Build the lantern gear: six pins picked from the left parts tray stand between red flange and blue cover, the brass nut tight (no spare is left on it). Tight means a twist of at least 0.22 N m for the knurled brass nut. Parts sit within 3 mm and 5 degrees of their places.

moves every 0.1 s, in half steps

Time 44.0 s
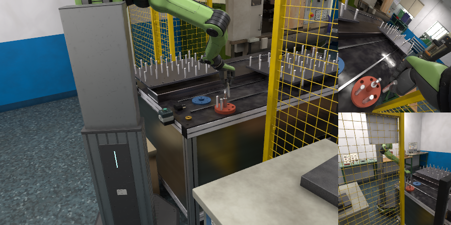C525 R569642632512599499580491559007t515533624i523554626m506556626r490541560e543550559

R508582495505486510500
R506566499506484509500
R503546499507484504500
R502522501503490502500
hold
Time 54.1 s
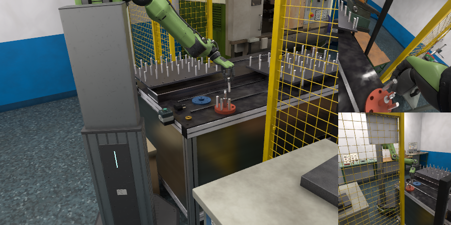C525 R574642645508599492578489438006t515535624i523559625m506555625r490541561e524578597

R528564456500514500500
R517572470505504503500
R509568482507502504500
R505554492506502506500
R502532497
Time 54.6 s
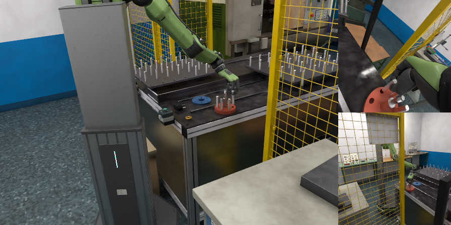C525 R578658640504600495575493434006t515535624i523559625m506555625r490541561e521579601

R501512498502500501500
hold
hold
hold
Rt499504499i500498500
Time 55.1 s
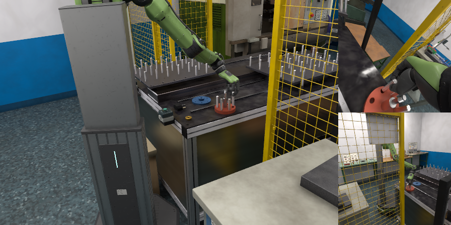C525 R578659639505600496575494434006t515535624i523559625m506555625r490541561e521580601

R499498502
R499498502
hold
hold
hold
hold
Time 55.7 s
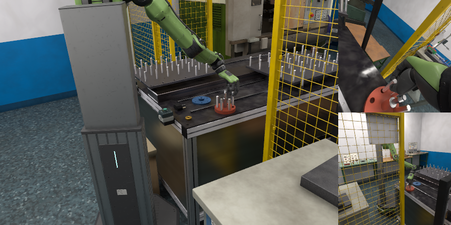C525 R578659639505600496575494434006t515535624i524559625m506555625r490541561e521580601

hold
R498502503503498499500
R498504503
R499504502
R500504500502500501500
